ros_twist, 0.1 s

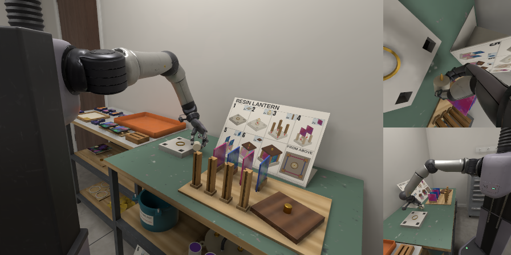R 421 -433 64, -64 25 -72, 2 -94 -35, 32, tips 13 21 106, 18 67 107, 3 64 107, -9 34 56. Base. Camera -489 -350 438, 95 -6 -31, -5 -100 4

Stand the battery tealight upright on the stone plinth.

twist: {linear: {x: 0.025, y: 0.022, z: 0.039}, angular: {x: 0.03, y: -0.54, z: 0.50}}
gripper: {position: 0.017}
thumb: {thumb_x: 0.000, thumb_y: 0.000, thumb_z: 0.000}
index: {index_x: 0.000, index_y: 0.000, index_z: 0.000}
middle: {middle_x: 0.000, middle_y: 0.000, middle_z: 0.000}
ring: {ring_x: 0.000, ring_y: 0.000, ring_z: 0.000}
cmd_vel: {linear: {x: 0.000, y: 0.000}, angular: {z: 0.00}}
